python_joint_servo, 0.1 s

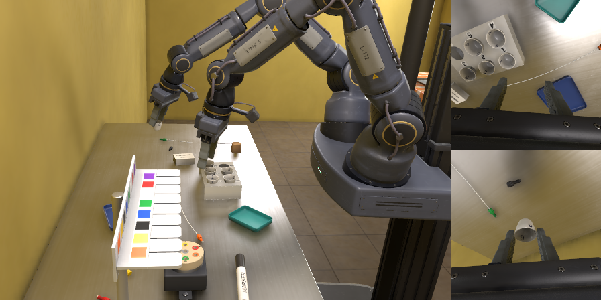R joints -14 55 -16 72 -26 39 45, 663 -198 102, 35 -14 -93, 39 92 0, 34. L joints -11 35 1 104 -31 39 18, 489 133 123, 16 -5 -99, 27 96 0, 58. Torso joints 526. Base. Camera 463 1118 564, -2 -92 -39, -100 0 5
right.servo_j([-0.247, 0.952, -0.287, 1.258, -0.458, 0.673, 0.779])
right.gripper.move(0.034)
left.servo_j([-0.187, 0.604, 0.010, 1.821, -0.539, 0.679, 0.308])
left.gripper.move(0.058)
torso.move(0.526)
base.move(0.000, 0.000, 0.000)

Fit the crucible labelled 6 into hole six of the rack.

right.servo_j([-0.369, 0.905, -0.332, 1.425, -0.510, 0.627, 0.955])
right.gripper.move(0.024)
left.servo_j([-0.132, 0.594, -0.023, 1.746, -0.509, 0.718, 0.315])
